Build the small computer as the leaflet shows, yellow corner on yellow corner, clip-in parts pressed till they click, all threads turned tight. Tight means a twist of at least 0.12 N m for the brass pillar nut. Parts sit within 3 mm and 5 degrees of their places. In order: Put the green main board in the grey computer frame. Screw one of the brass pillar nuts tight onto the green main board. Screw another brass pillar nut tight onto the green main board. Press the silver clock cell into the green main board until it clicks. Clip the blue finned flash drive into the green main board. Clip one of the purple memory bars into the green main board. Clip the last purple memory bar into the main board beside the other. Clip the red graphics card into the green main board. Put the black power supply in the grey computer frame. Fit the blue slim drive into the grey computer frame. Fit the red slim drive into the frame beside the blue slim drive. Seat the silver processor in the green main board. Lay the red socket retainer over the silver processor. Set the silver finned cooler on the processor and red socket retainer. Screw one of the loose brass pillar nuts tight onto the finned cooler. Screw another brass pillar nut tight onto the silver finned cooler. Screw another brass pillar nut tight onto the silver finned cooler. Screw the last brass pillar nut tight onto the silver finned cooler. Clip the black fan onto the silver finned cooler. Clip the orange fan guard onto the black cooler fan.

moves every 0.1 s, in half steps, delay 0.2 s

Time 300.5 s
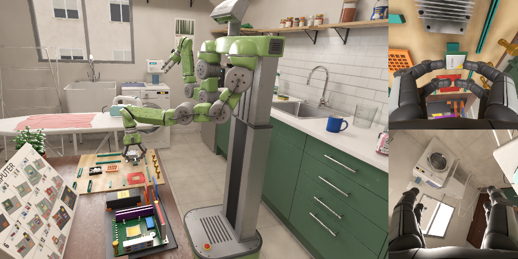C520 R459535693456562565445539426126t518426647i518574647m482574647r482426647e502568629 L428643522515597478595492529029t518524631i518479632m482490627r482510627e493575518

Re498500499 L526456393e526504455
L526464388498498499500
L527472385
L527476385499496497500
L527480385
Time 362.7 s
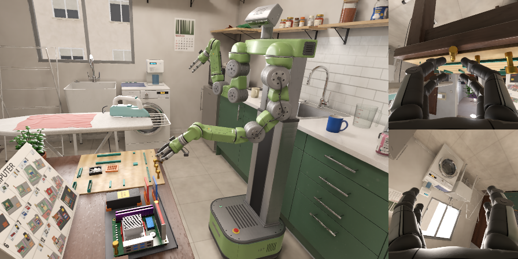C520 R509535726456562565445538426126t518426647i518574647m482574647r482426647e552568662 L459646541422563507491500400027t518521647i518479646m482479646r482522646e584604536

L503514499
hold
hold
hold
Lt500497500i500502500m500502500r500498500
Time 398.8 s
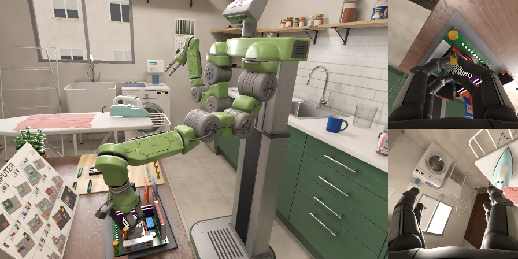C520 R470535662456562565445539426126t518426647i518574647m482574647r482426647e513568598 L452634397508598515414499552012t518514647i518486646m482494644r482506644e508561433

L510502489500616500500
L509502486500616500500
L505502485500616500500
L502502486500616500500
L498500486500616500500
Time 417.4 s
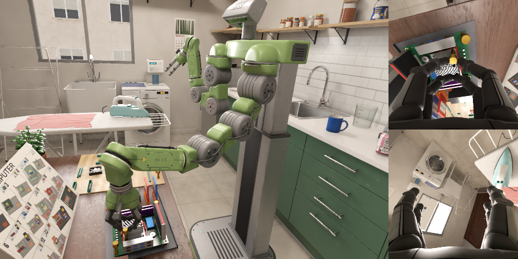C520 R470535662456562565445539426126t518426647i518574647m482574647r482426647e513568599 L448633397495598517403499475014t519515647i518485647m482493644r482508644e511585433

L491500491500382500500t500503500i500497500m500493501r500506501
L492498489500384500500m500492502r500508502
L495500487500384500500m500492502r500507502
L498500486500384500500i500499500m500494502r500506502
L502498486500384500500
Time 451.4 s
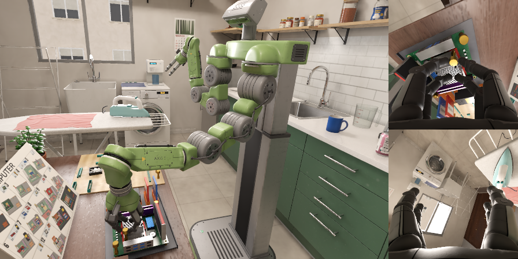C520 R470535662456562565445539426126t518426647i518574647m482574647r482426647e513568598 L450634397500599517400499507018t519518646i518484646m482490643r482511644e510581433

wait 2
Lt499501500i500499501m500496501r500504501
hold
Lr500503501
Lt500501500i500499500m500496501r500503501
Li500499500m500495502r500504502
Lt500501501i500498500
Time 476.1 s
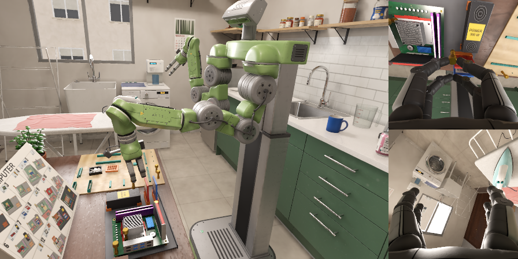C520 R470535662456562565445539426126t518426647i518574647m482574647r482426647e513568598 L453615433515598508456499590010t519512646i518486646m482493643r482506643e516560454

L524528463498490499500
L512520484
hold
hold
hold
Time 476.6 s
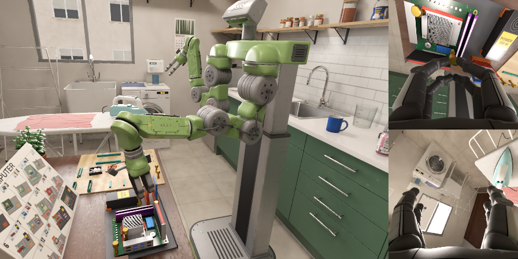C520 R470535662456562565445539426126t518426647i518574647m482574647r482426647e513568598 L459620421515598510446500584010t519512646i518486646m482493643r482506643e518562450

hold
hold
L502500501
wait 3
L500510500505490504500
L499522502506482505500
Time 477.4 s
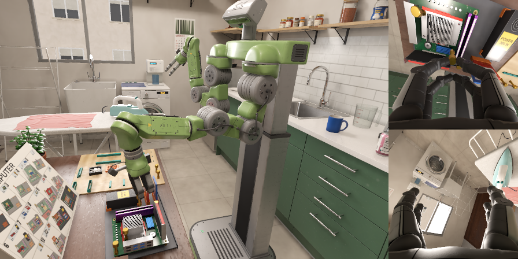C520 R469535662456562565445539426126t518426647i518574647m482574647r482426647e513568598 L459620421515598509447500585009t519512646i518487646m482493643r482506643e518562451

L499534502506482505500
L499538502505486504500
L502538501503492504500
L503528499501496503500
L503514499
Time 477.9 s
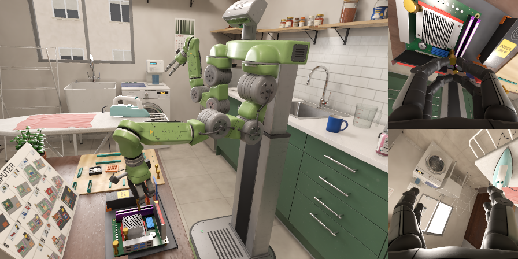C520 R470535662456562565445539426126t518426647i518574647m482574647r482426647e513568598 L458627422511598515437495578009t519512646i518487646m482493643r482506643e519565450

Li500512495
hold
hold
L502504501
L502508501
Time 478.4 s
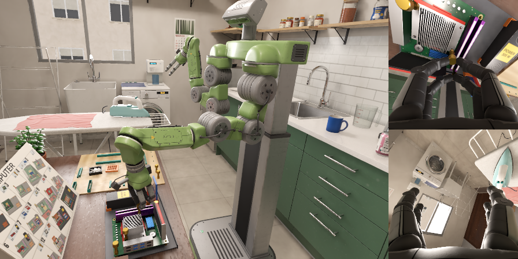C520 R470535662456562565445539426126t518426647i518574647m482574647r482426647e513568598 L458631422509598515436494577009t519512646i518487646m482493643r482506643e520568450

L503510499
L503508499
L502506501
L503504504
L501502503
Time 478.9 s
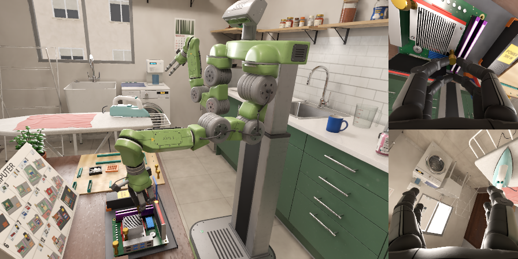C520 R469535662456562565445539426126t518426647i518574647m482574647r482426647e513568598 L458633422509598515436494577009t519512646i518487646m482493643r482506643e520569450

L501500498
L502498496
L504498495
hold
L505500498
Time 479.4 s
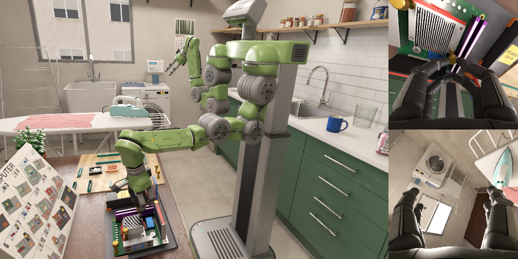C520 R470535662456562565445539426126t518426647i518574647m482574647r482426647e513568598 L458634422509598515436494577010t519513646i518486646m482493643r482506643e520569450

L504500500
L502502501
Li500512496
hold
hold
hold
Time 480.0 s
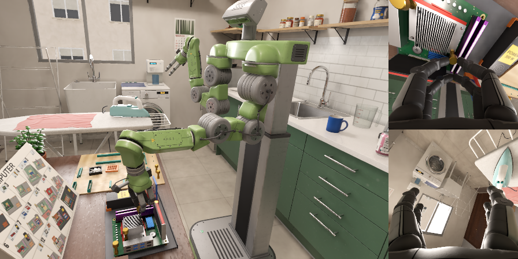C520 R470535662456562565445539426126t518426647i518574647m482574647r482426647e513568598 L458634422509598515436494577012t519513646i518485646m482493643r482506643e520569450

L505502494500550500500
L508502488502598501500
L505502485502622501500
L501502485500624500500
L498502486500624500500
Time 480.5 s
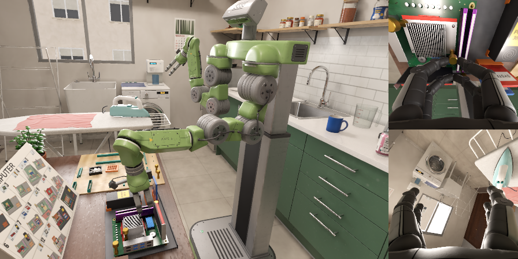C520 R470535662456562565445539426126t518426647i518574647m482574647r482426647e513568598 L459634420515598509485494599012t519513646i518485647m482493643r482506643e518571450

L495502487500624500500
L492502489500624500500
L488502492500626500500
L486502496500626500500
L486502498500624500500
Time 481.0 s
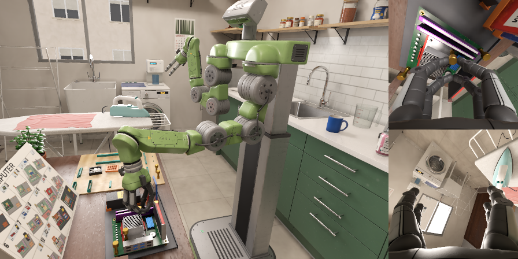C520 R469535662456562565445539426126t518426647i518574647m482574647r482426647e513568598 L457634416514598490581494559012t519513646i518485647m482493643r482506643e518580453

L486502502500624500500
L486502507500626500500
L487502509500626500500
L490502513500624500500
L491502515500624500500
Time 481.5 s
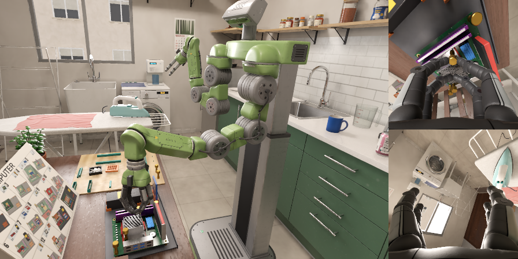C520 R469535662456562565445539426126t518426647i518574647m482574647r482426647e513568598 L453634415498598483589494454012t518513646i518485647m482493643r482506643e523590456

L494502517502624501500
L498502519502624501500
L502502519500624500500
L507502519500626500500
L509502518502626501500
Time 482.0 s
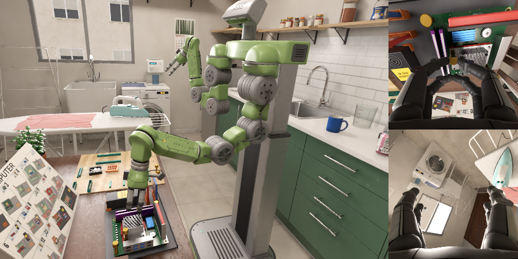C520 R469535662456562565445539426126t518426647i518574647m482574647r482426647e513568598 L450634419484598493511494401012t519514647i518486647m482493643r482506643e527594456

L513502515502624501500
L514502513500624500500
L515502509500624500500
L517502506500624500500
L519502502503622499500
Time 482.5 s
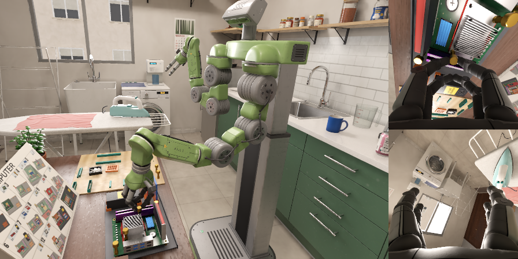C520 R470535662456562565445539426126t518426647i518574647m482574647r482426647e513568598 L453634423487598512411494455012t519515647i518486647m482493643r482506643e525594452

L518500500503614499500
L512502499502574501500
L506502501500530500500
hold
hold
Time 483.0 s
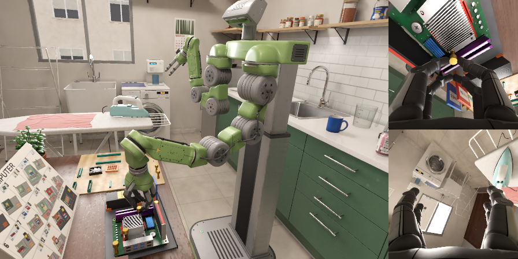C520 R469535662456562565445539426126t518426647i518574647m482574647r482426647e513568598 L456634423499598518405494530012t519514646i518486647m482493643r482506643e521592449

L502496501t500492497i500509497m500504499r500496499
L502492501500488500500t500497499i500503499m500501500r500499500
L496492503500448500500t500501500i500499500m500499500r500501500
L490494502500404500500t500501500i500499500m500499500r500501500
L487494500500382500500t500502500i500498500m500498500r500502500
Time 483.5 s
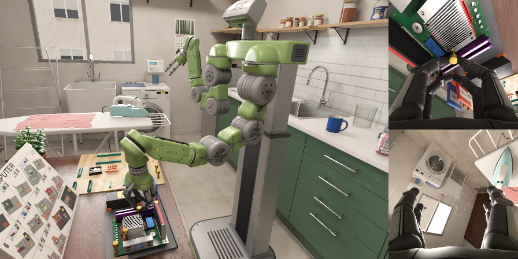C520 R469535662456562565445539426126t518426647i518574647m482574647r482426647e513568598 L456633423499598518404495526014t519515647i518485647m482493644r482506644e521592449

L488498497500380500500t500502500i500498500m500497500r500503500
L488498492500380500500t500503500i500496500m500496500r500504500
L489500490500380500500t500503499m500497500
L490500489500380500500
L493500486498380499500t500500499m500496501r500505501
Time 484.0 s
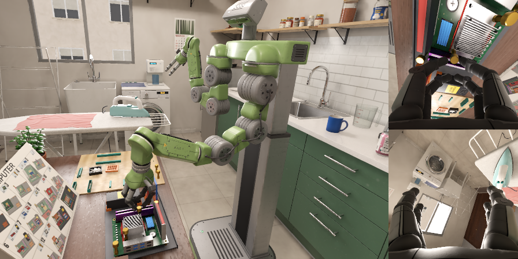C520 R470535662456562565445539426126t518426647i518574647m482574647r482426647e513568598 L452633422484598507437495423022t519519647i518481647m482489644r482511644e527593453

L499498484498380499500t500499500m500495502r500506502
L501498485497382501500i500501499m500494502r500506502
L504498486499382502500m500495502r500504502
L507500486500380500500r500503501
L510500487500380500500
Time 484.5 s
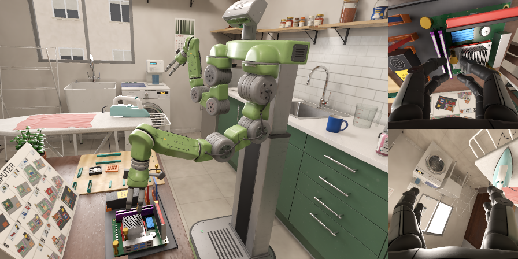C520 R469535662456562565445539426126t518426647i518574647m482574647r482426647e513568598 L451633418487598489537494407022t519519646i518481646m482483646r482517646e527590456

L512498488500380500500
L513498491500380500500
L514498493500380500500
L519498498498380499500
L518498500498380499500t499500500
